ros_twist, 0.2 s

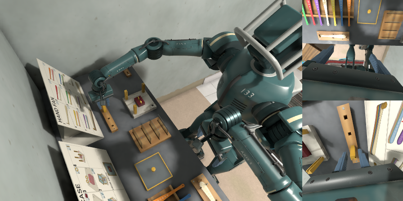R 626 -276 862, 1 0 -100, 98 20 0, 32. L 307 172 1070, 0 0 -100, 0 -100 0, 110. Base. Camera 622 386 1768, -22 -55 -81, -95 32 4

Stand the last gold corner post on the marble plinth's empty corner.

right_twist: {linear: {x: 0.006, y: 0.000, z: 0.000}, angular: {x: 0.00, y: 0.00, z: -0.02}}
right_gripper: {position: 0.010}
left_twist: {linear: {x: 0.000, y: 0.000, z: 0.000}, angular: {x: 0.00, y: 0.00, z: 0.00}}
left_gripper: {position: 0.110}
cmd_vel: {linear: {x: 0.000, y: 0.000}, angular: {z: 0.00}}
